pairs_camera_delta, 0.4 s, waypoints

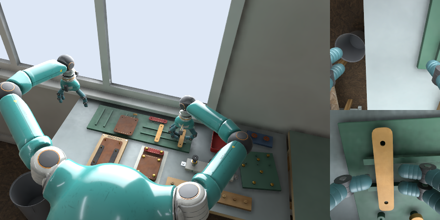R 82 136 1466, -7 70 71, -97 -22 12, 30, tips 0 -24 130, 12 23 131, -12 23 131. L -447 -42 1471, -7 69 72, 97 23 -12, 108, tips 0 64 145, 12 -62 147, -12 -62 147. Base. Camera 1158, 7 -70 -71

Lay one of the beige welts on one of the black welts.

R: position x=+0 y=+3 z=+3 grip=-6 thumb thumb_x=+0 thumb_y=+5 thumb_z=+0 index index_x=+0 index_y=-5 index_z=+0 middle middle_x=+0 middle_y=-5 middle_z=+0 | L: thumb thumb_x=+0 thumb_y=-1 thumb_z=+0 index index_x=+0 index_y=+0 index_z=+0 middle middle_x=+0 middle_y=+0 middle_z=+0 | base forward=+0 left=+0 turn_left=+0.0
